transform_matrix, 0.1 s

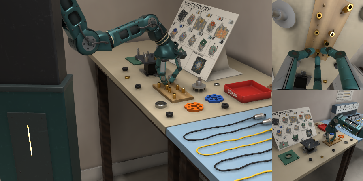R 331 -385 889, -1 0 -100, -26 97 0, 21, tips 0 -19 152, 16 9 153, -16 9 152. Base. Camera -1222 -441 1477, 92 11 -38, 10 -99 -3
matrix: -0.966 -0.260 -0.006 0.331 -0.260 0.966 0.000 -0.385 0.006 0.002 -1.000 0.889; gripper: 0.021; thumb: 0.000 -0.019 0.152; index: 0.016 0.009 0.153; middle: -0.016 0.009 0.152
base: 0.000 0.000 0.000

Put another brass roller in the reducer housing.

matrix: -0.966 -0.259 -0.006 0.331 -0.259 0.966 -0.001 -0.385 0.006 0.000 -1.000 0.887; thumb: 0.000 -0.018 0.152; middle: -0.017 0.010 0.153
